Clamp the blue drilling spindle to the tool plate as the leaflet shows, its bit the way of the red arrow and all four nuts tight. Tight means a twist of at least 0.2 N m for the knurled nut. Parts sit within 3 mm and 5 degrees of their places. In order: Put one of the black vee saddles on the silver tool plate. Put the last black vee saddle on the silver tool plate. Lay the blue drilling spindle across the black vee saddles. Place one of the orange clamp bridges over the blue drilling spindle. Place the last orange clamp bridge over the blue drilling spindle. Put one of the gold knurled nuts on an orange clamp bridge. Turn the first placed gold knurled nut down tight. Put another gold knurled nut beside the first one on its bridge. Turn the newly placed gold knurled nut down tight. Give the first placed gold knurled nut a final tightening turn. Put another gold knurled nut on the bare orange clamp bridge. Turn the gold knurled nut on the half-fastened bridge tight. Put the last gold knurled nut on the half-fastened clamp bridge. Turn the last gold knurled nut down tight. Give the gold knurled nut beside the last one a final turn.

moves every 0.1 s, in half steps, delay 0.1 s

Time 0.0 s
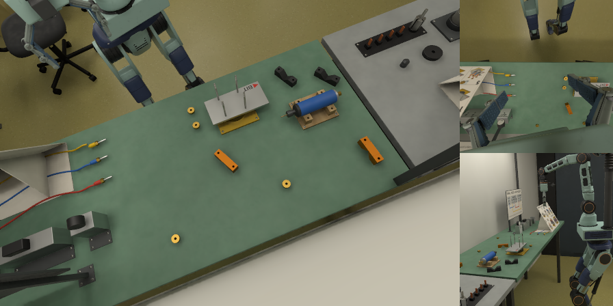C568 R394615373500600500580500560138e381526458

hold
B501501500
B502504498
B505508496
B508512495
B510515493
B512519491
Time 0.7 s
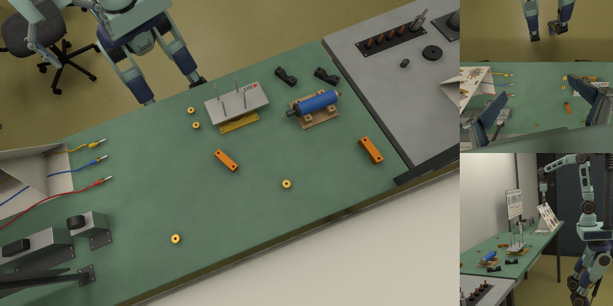C568 R397615373500600500581500559138e385526458

B515522489
B517525488
B518528487
B520531486
B522533485
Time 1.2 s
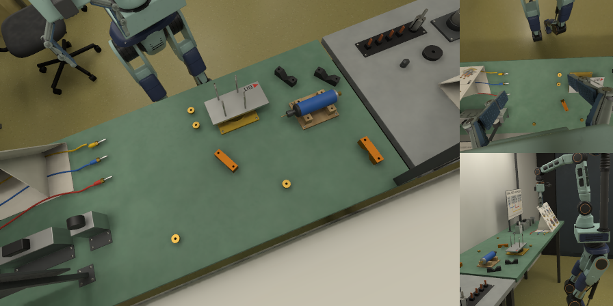C568 R407615373500600500583500556138e399526459

B524535484
B524536483
B524536483
B525538483
B526538482
